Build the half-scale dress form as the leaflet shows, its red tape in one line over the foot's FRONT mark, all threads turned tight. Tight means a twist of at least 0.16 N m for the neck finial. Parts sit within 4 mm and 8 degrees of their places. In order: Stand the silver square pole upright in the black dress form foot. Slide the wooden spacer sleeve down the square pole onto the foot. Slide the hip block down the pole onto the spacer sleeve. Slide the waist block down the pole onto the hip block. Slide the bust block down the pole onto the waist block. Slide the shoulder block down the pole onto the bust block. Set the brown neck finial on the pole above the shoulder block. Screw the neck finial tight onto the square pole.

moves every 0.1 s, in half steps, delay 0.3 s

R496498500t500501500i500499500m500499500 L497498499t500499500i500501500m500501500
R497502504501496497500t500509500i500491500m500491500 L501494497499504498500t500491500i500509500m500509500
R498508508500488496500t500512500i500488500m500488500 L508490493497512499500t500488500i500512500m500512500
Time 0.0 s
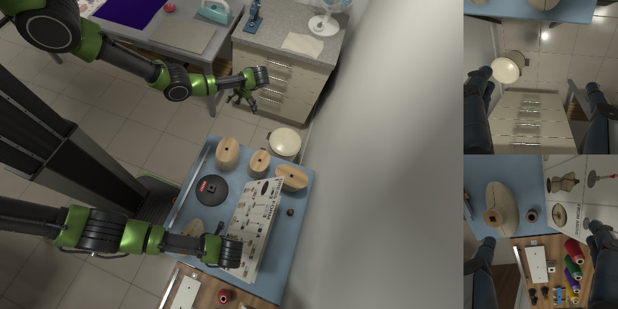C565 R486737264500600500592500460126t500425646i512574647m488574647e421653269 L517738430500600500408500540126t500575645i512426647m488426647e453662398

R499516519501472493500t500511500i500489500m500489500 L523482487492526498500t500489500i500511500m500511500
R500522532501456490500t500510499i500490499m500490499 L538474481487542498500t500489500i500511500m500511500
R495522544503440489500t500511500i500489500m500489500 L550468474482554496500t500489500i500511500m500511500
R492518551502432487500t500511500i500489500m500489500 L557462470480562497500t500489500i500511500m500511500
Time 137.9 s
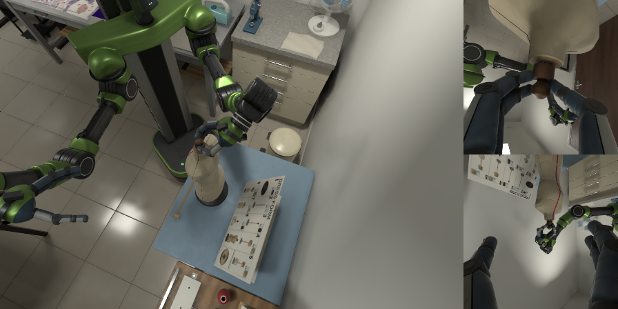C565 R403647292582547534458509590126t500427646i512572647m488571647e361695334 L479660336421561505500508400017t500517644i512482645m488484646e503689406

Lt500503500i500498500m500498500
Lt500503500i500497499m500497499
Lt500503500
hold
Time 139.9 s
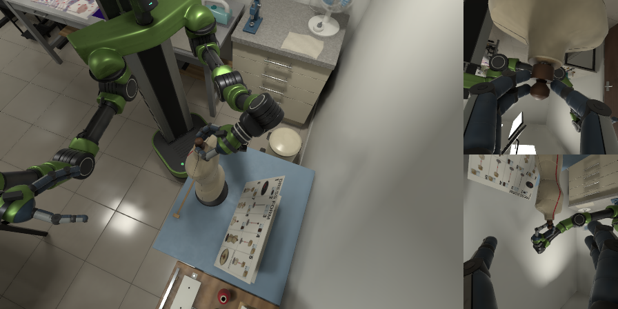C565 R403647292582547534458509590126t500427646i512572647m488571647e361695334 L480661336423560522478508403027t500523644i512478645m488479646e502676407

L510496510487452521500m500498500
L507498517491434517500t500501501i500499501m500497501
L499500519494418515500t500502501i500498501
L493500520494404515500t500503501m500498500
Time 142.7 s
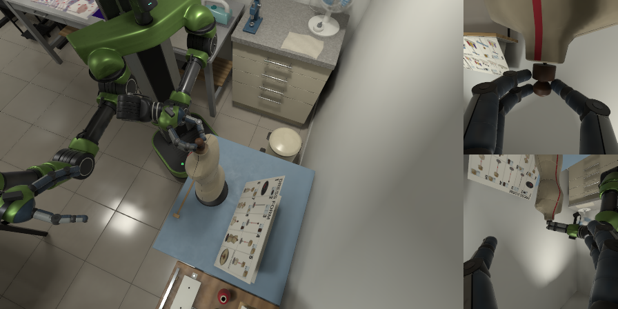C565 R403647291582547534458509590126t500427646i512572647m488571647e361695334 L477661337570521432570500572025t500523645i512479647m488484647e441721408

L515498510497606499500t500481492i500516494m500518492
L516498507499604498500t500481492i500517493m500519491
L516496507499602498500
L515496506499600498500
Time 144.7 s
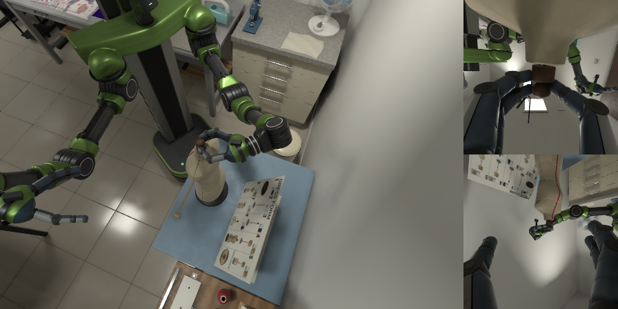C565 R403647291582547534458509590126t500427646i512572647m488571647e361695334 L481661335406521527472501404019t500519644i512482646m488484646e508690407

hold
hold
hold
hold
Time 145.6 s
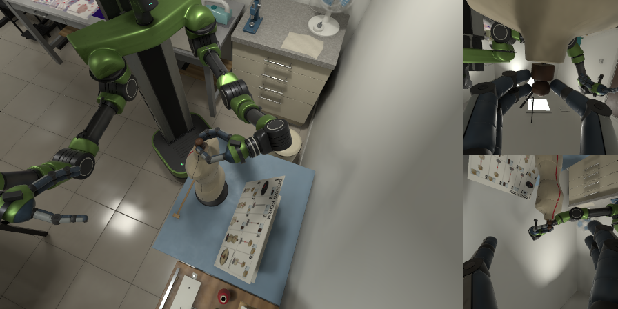C565 R403647292582547534458509590126t500427646i512572647m488571647e361695334 L481660335406521528472500404026t500522644i512478646m488480647e508689407

L495498519498414501500
L493498520498402501500m500498500
L488496520498394501500
L487496519498390501500t500501500
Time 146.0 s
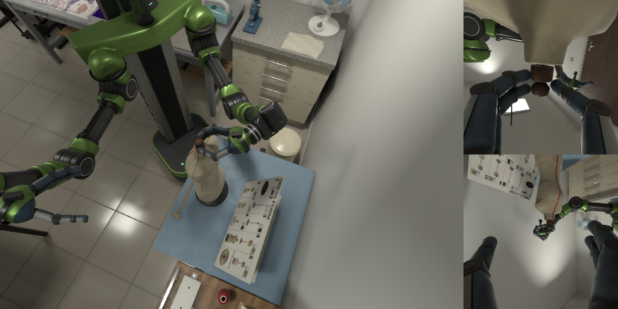C565 R403647292582547534458509590126t500427646i512572647m488571647e361695334 L481661336402522497504501400028t500522644i512477646m488478646e510712410

L487494517498390501500t500502501i500499500
L487494514498394501500
L486494512498398501500
L484496509500400500500
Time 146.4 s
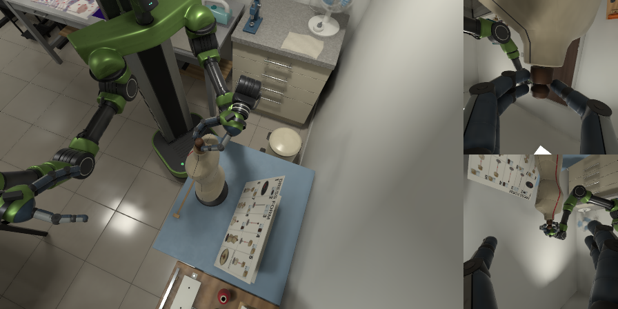C565 R403647292582547534458509590126t500427646i512572647m488571647e361695334 L480662337421522443559500419029t500523644i512477646m488476646e502730412

L483498507500400500500t500501500
L482500505502400499500
L482500501502396499500
L481498499502390499500
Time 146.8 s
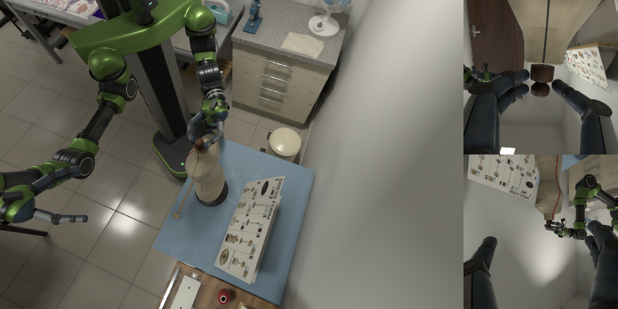C565 R403647292582547534458509590126t500427646i512572647m488571647e361695334 L479661337467520408594500467031t500524645i512476646m488476646e479735408

L480498497503392498500
L482496496503398498500
L485496494501414497500
L489494497501428497500t500499500i500502500m500501500
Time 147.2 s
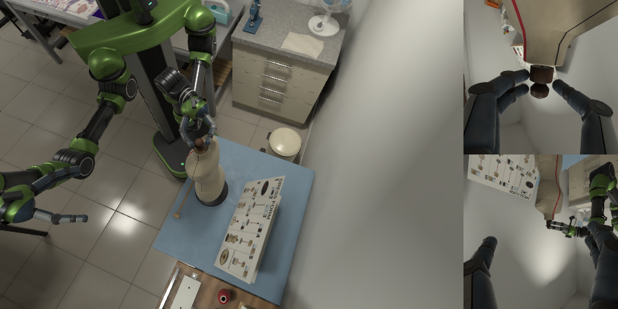C565 R403647292582547534458509590126t500427646i512572647m488571647e361695334 L479661337524520405597502525032t500525645i512476646m488476646e452732409

L493496499499452498500t500490500i500510500m500510500
L497496504500474500500t500489500i500511500m500511500
Lt500499500i500501500m500501500
L502498503500500500500t500494497i500506497m500502498
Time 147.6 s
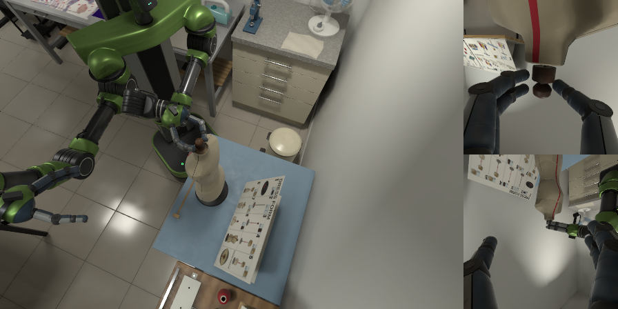C565 R403647291582547534458509590126t500427646i512572647m488571647e361695334 L477661336569521431571500571032t500525645i512476646m488476646e441721408

L502498503500516500500t500484492i500512494m500509495
L504500507500534500500t500479490i500517493m500515494
L506500510500556500500
L510498513500574500500t500480492i500520493m500516495
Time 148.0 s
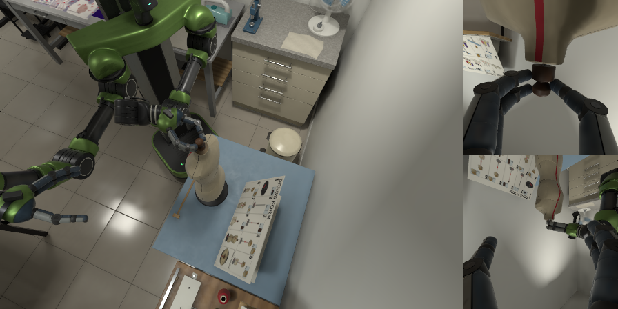C565 R403647292582547534458509590126t500427646i512572647m488571647e361695334 L477661337577521439562500578023t500521645i512480647m488482646e440717407

L514498513500590500500t500481492
L516498512499602498500
L516498512499606498500m500515494
L515498510498604497500
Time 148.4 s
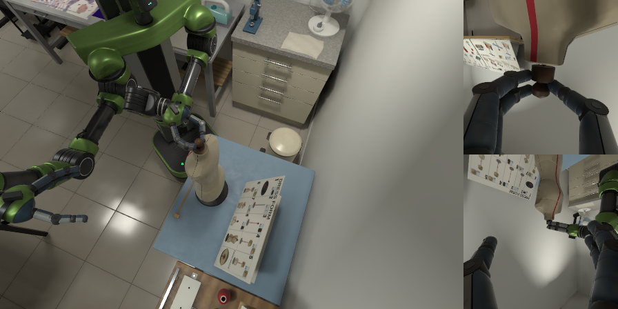C565 R403647292582547534458509590126t500427646i512572647m488571647e361695334 L477661337558521421581501559019t500518643i512480646m488483645e443725408

L514498508498602497500
L515498506499600498500
L515498503501602497500
L515498503501602497500
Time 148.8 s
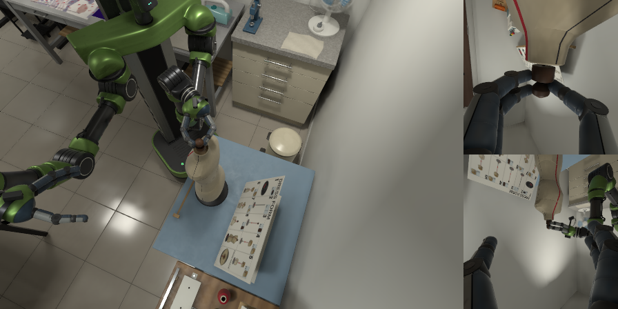C565 R403647292582547534458509590126t500427646i512572647m488571647e361695334 L478661337504521402600501504019t500518643i512481646m488483646e460734408

L516498500500606500500
L517498497500610500500
L517498493501614502500
L517498490499612503500
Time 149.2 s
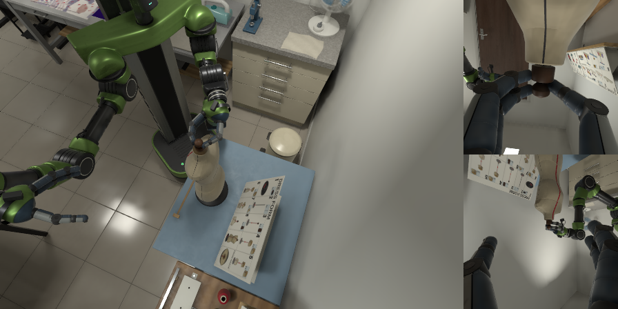C565 R403647292582547534458509590126t500427646i512572647m488571647e361695334 L479661337450521416586499449019t500518643i512481646m488483646e488734409

L515498489499606503500
L512498489499594503500
L507498492498582501500
L503498494498566501500
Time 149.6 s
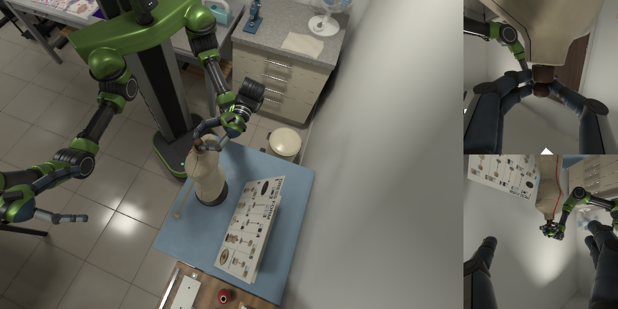C565 R403647292582547534458509590126t500427646i512572647m488571647e361695334 L479661337410522464537500407019t500518643i512481646m488483646e507724411

L503498496497554502500
L500498500498538501500t500491497i500510497m500508497
L499496503498522501500t500499500i500501500m500501500
Lt500501500i500499500m500499500
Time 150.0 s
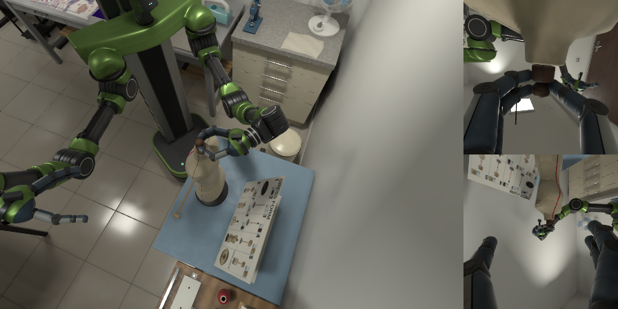C565 R403647291582547534458509590126t500427646i512572647m488571647e361695334 L481661336403521513487501401019t500518643i512481646m488483646e509703408

Lt500502500i500497500m500497500
Lt500502500
hold
Lm500499500
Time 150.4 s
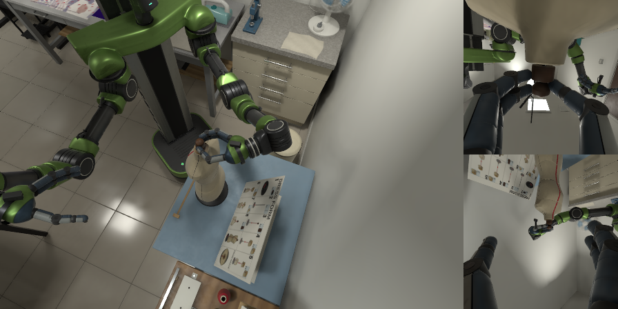C565 R403647292582547534458509590126t500427646i512572647m488571647e361695334 L481661335407521529470500405022t500519644i512479647m488482646e507688408

hold
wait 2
L502500508500486500500
L501502511500472500500
L501502513500456500500
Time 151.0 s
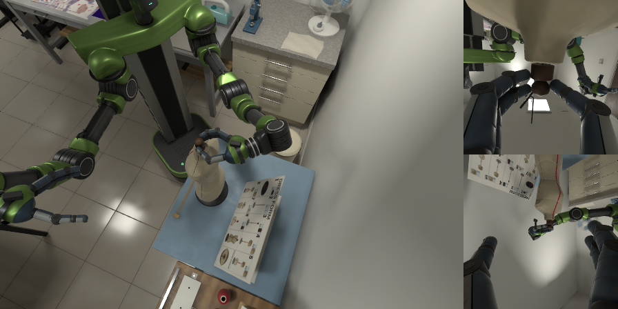C565 R403647292582547534458509590126t500427646i512572647m488571647e361695334 L481661335407521529470500405026t500521644i512477647m488480646e507687408

L500500516498442501500i500499500m500497500
L498498517498430501500t500502501
L495498519498416501500t500503501m500497500
L493498520498404501500t500503501i500499500
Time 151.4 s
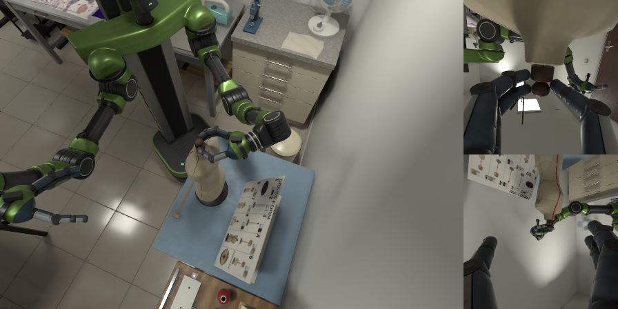C565 R403647291582547534458509590126t500427646i512572647m488571647e361695334 L481661335403521513487500401026t500521644i512477647m488480646e509700408

L488498520498394501500
L487496519498390501500m500499501
L487494517498390501500t500501500
L487494514498394501500
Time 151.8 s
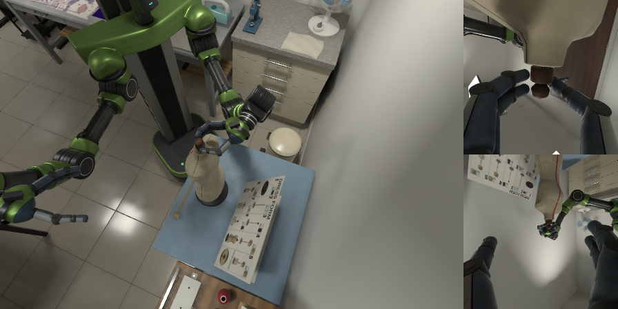C565 R403647292582547534458509590126t500427646i512572647m488571647e361695334 L480662336409522465536500407031t500524645i512476647m488477646e508722411

L486494512498396501500
L487496510500400500500
L484498509501400502500
L484500504503400501500
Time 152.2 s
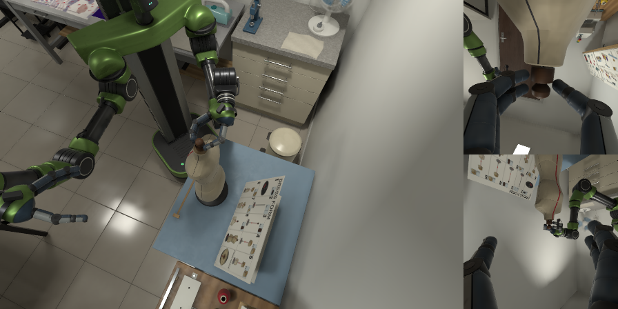C565 R403647292582547534458509590126t500427646i512572647m488571647e361695334 L479661337447521418584500446032t500525645i512476647m488476647e493734410

L482500501503396501500
L481498499503392498500
L480498497503392498500
L480496497503398496500
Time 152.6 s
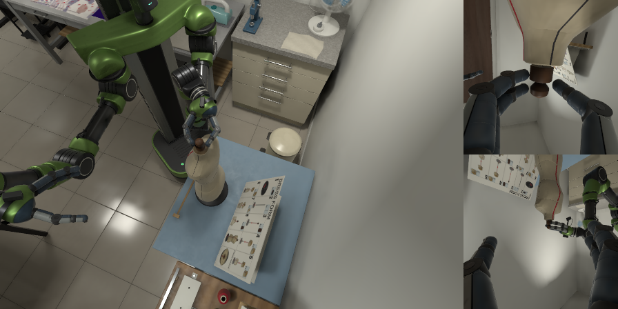C565 R403647292582547534458509590126t500427646i512572647m488571647e361695334 L479661337500520402600501501033t500525645i512476647m488476647e466735408

L484496495501412497500
L488496495501426497500i500502500m500503500
L495496498499450498500t500491501i500510500m500511500
L498496501499472498500t500497499i500503499m500503499
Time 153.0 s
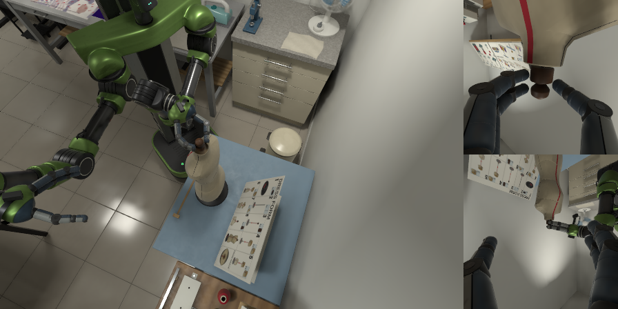C565 R403647292582547534458509590126t500427646i512572647m488571647e361695334 L478661337556521420582501557033t500525645i512476647m488476647e445728409

Lt500499500i500501500m500502499
L500498504t500498499i500501499m500503499
L501498506501514502500t500489497i500509498m500510498
L502500508501532502500t500483494i500514496m500514496
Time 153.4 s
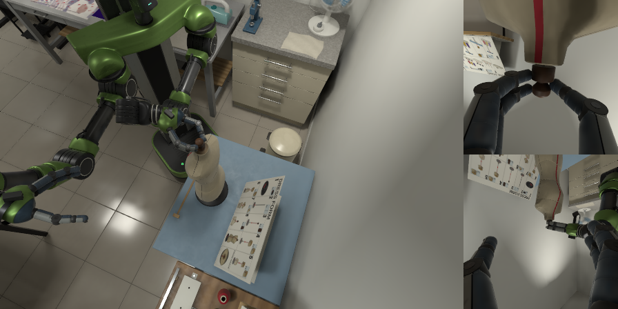C565 R403647291582547534458509590126t500427646i512572647m488571647e361695334 L477661336576520439563500578024t500521645i512480646m488481647e440718407

L506500510501554502500
L510500513500572500500t500483494i500514496m500514495
L514500513500590500500t500482493i500516495m500516494
L516500512499602498500t500480491i500518493m500518493
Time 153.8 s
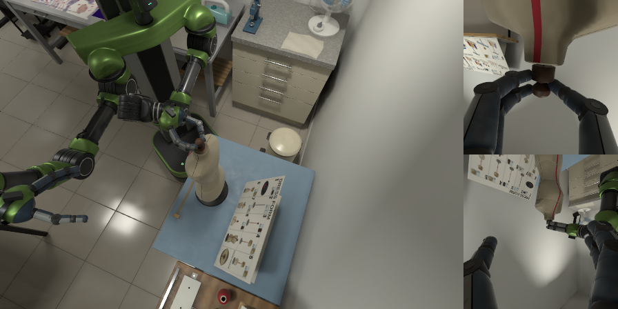C565 R403647292582547534458509590126t500427646i512572647m488571647e361695334 L477661337570521431570500571019t500519644i512481646m488483646e441720407

L515500510499606498500t500479491i500519492m500519492
L514498508498604497500
L516498507499602498500
L515498506499602498500
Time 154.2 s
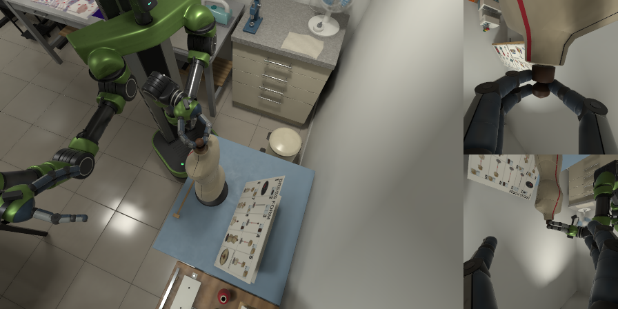C565 R403647292582547534458509590126t500427646i512572647m488571647e361695334 L478661337527521406596501528018t500518644i512482647m488484646e449731409

L515498506499602498500
L514498504499602498500
L515500503500606500500
L517500497500612500500
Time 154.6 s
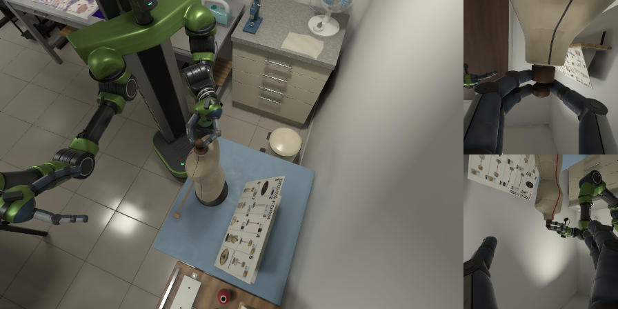C565 R403647291582547534458509590126t500427646i512572647m488571647e361695334 L479661337471521407595500470018t500518644i512482646m488484646e474734408

L518500495500614500500
L517498493501614502500
L516498491499606503500
L511498491499596503500
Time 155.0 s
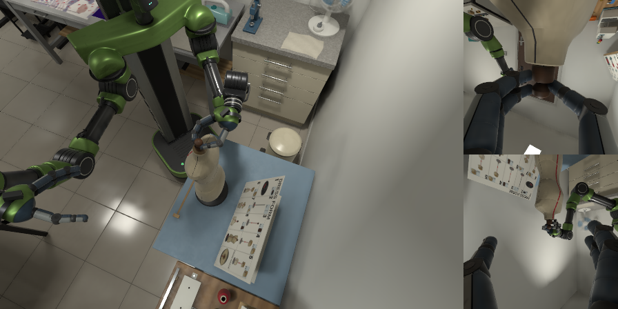C565 R403647292582547534458509590126t500427646i512572647m488571647e361695334 L479661337422522441560500420018t500518644i512482646m488484646e499731411

L507498492497584502500
L503498494498570501500
L503498496498556501500
L502498499498540501500t500488496i500511496m500511496
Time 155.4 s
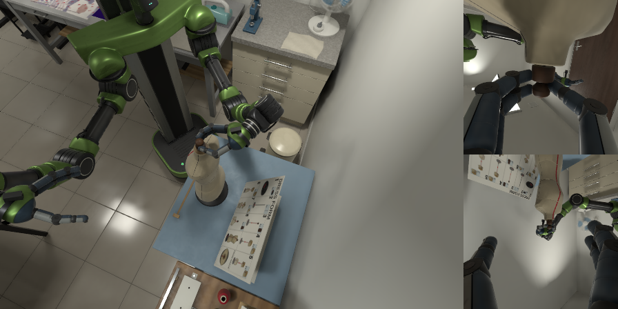C565 R403647291582547534458509590126t500427646i512572647m488571647e361695334 L481661336402521496504501400018t500518644i512482646m488484646e509715410

L499498503498524501500t500499500i500501500m500501500
L500498504t500501500i500499500m500499500
Lt500502500i500498500m500497500
Lt500503500i500497500m500497500
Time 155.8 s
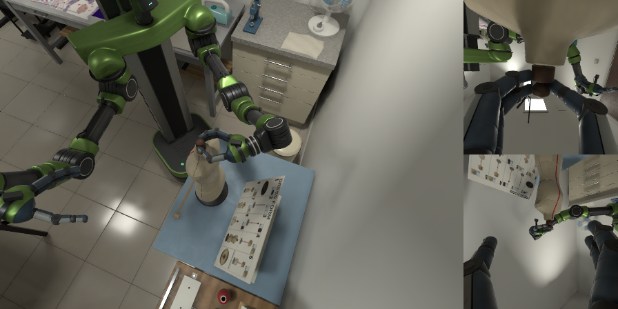C565 R403647292582547534458509590126t500427646i512572647m488571647e361695334 L481661335406521527472501404019t500518644i512481646m488483646e508692408

Lt500503500i500497500m500497500
L498498505t500503500
Li500498500m500496500
hold
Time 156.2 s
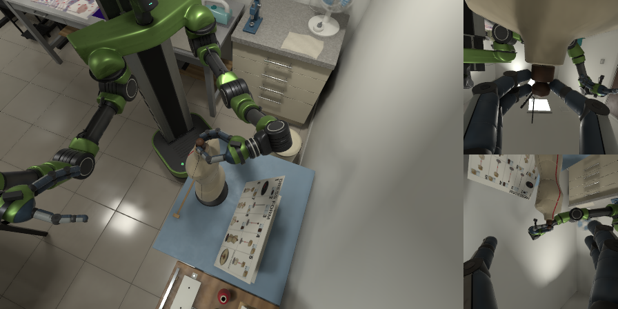C565 R403647292582547534458509590126t500427646i512572647m488571647e361695334 L481661335407521530470500405025t500521645i512478647m488480647e507687408

Lt500501501
Lt500502501
hold
hold
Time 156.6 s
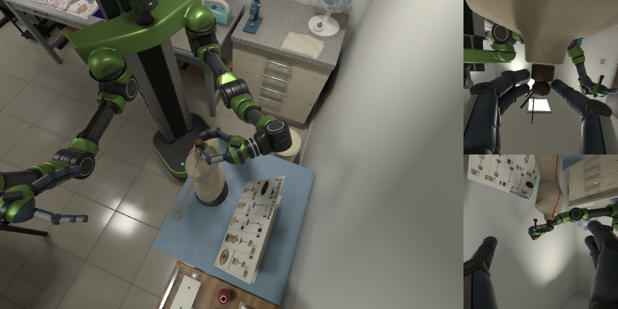C565 R403647292582547534458509590126t500427646i512572647m488571647e361695334 L481661335407521530470500405031t500524645i512476647m488476647e507687408

L499498507500486500500
L500498509500472500500
L501500513500456500500
L500500516498442501500
L498500517498430501500
L495498519498416501500
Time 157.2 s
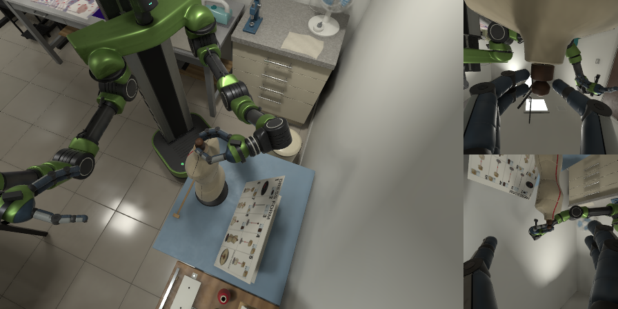C565 R403647292582547534458509590126t500427646i512572647m488571647e361695334 L481661335405521524476500403032t500525646i512476647m488476647e508694408

L493496520498406501500
L488496520498396501500
L487496519498390501500
L487494517498390501500
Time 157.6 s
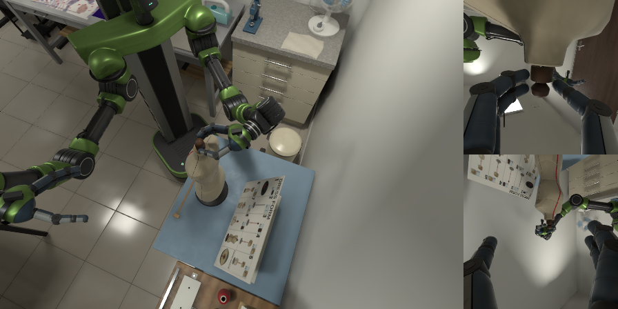C565 R403647292582547534458509590126t500427646i512572647m488571647e361695334 L481662336403522486514500401033t500525646i512476647m488476647e509716410

L487494514498392501500
L486494512498396501500
L487496510500400500500
L486498508501400502500
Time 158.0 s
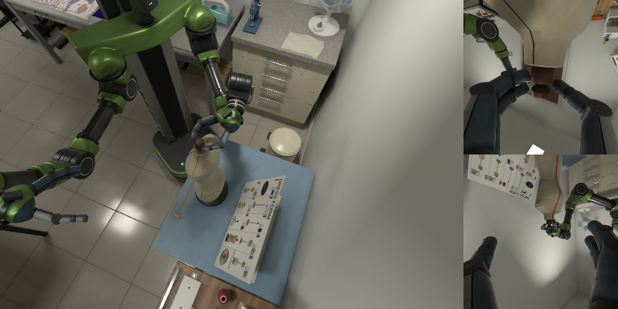C565 R403647292582547534458509590126t500427646i512572647m488571647e361695334 L480662337429521433569500428033t500526646i512476647m488476647e499732411

L485500506503400501500
L481500504503396501500
L479498500502392499500
L480498497502392499500
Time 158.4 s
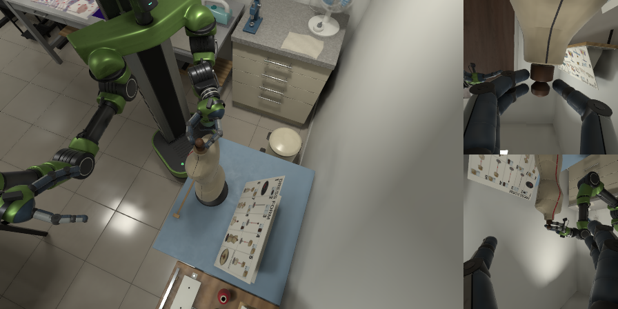C565 R403647292582547534458509590126t500427646i512572647m488571647e361695334 L479661337478520404598500478033t500526646i512476647m488476647e473735408

L481496495503398496500
L485496494503410496500
L488496495501424497500t500499500i500502500m500501500
L493496499499446498500t500491500i500510500m500510500
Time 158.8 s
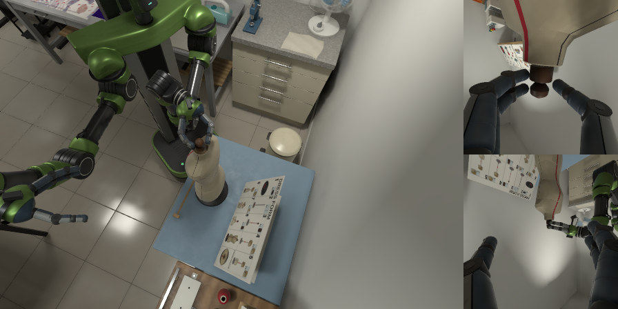C565 R403647292582547534458509590126t500427646i512572647m488571647e361695334 L478661337536521409593502538033t500526646i512476647m488476647e448731409

Lt500497499i500503499m500503499
Lt500489496i500509497m500509497
Lt500482492i500514494m500513495
L500498504500512500500t500478490i500519493m500516494
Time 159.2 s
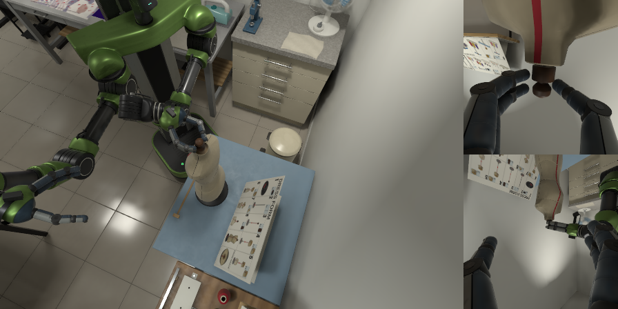C565 R403647291582547534458509590126t500427646i512572647m488571647e361695334 L477661336574521436566500575029t500524646i512478647m488477647e440719407

L503498505500530500500t500482492i500516494m500513495
L506498510500552500500t500481492i500518493m500515494
L510498513500570500500
L512498514500586500500
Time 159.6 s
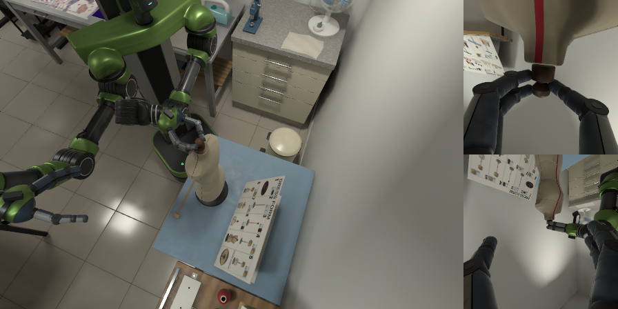C565 R403647292582547534458509590126t500427646i512572647m488571647e361695334 L477661336576521438563501578020t500518644i512481646m488483645e440718407

L516498512500600500500
L516498512499606498500
L515498510498606497500
L514498508498602497500
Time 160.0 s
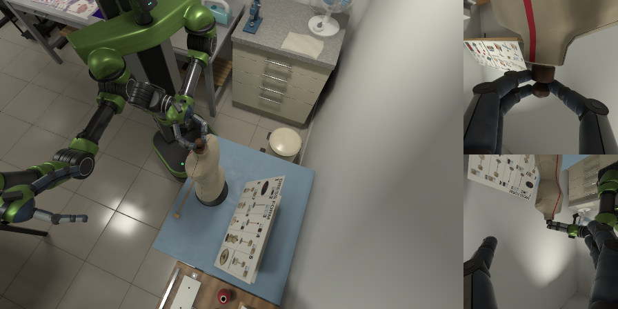C565 R403647292582547534458509590126t500427646i512572647m488571647e361695334 L477661337549521415586501550019t500518643i512481646m488483645e445728409

L513498507499600498500
L515498506501600497500
L515498503499602498500
L516498500500606500500
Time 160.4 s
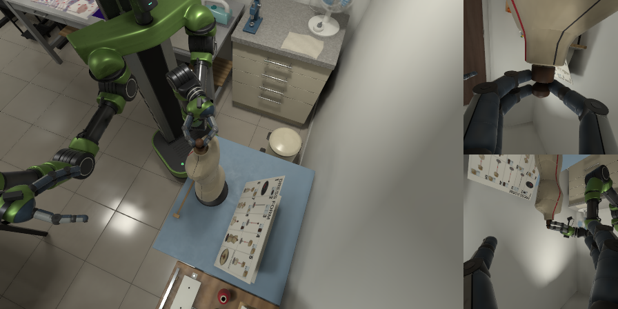C565 R403647292582547534458509590126t500427646i512572647m488571647e361695334 L479661337492520402600501492019t500518643i512481646m488483645e466734408

L517498497500610500500
L518498495501614502500
L517498493501612502500
L515498489499608503500
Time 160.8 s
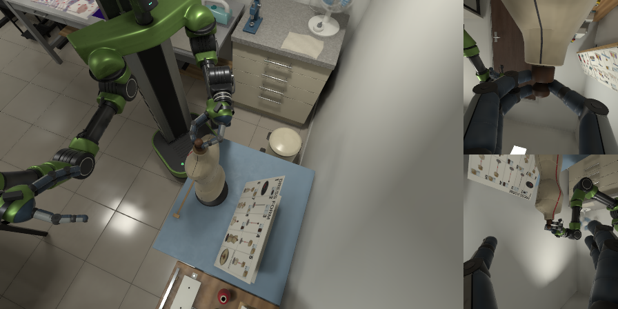C565 R403647292582547534458509590126t500427646i512572647m488571647e361695334 L479661337440521423579499439019t500518643i512481646m488483645e493733410

L512498489499596503500t500483493
L508498491499584503500
L506498494499570503500
L503496496498556501500
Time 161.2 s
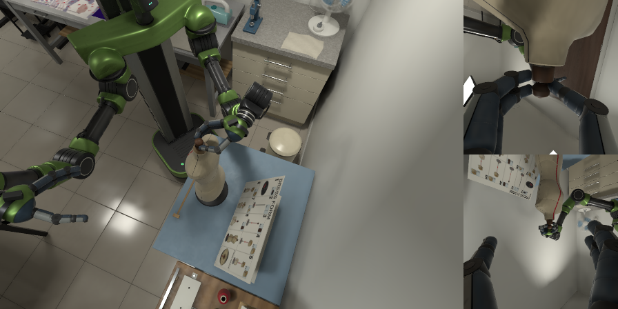C565 R403647292582547534458509590126t500427646i512572647m488571647e361695334 L480661337406522475526501403019t500518643i512481646m488483645e508721411

L502496499497542502500t500489496i500511496m500510496
L499496503497526499500t500498500i500502500m500502500
L498496505498512501500t500501500i500499500m500499500
Lt500502500i500498500m500497500
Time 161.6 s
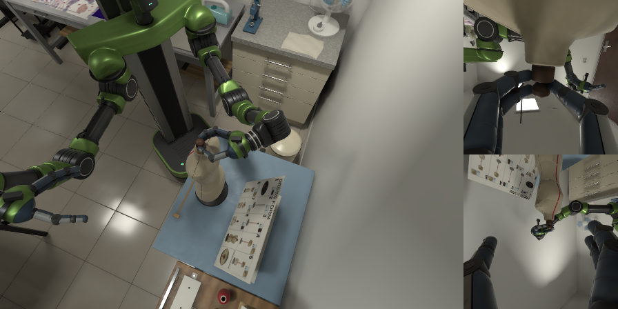C565 R403647291582547534458509590126t500427646i512572647m488571647e361695334 L481661336404521519481501402019t500518643i512481646m488483645e509698408

Lt500502499i500498499
L500498504
Li500499500
hold
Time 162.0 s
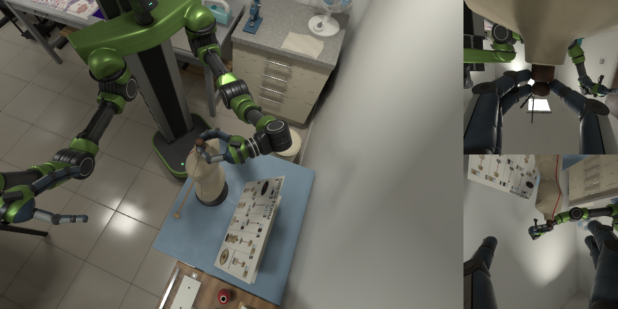C565 R403647292582547534458509590126t500427646i512572647m488571647e361695334 L481661335407521530470500405023t500520644i512479646m488481646e508688408

hold
hold
L499500507499486498500
L499500510499472498500
L501502513499454498500
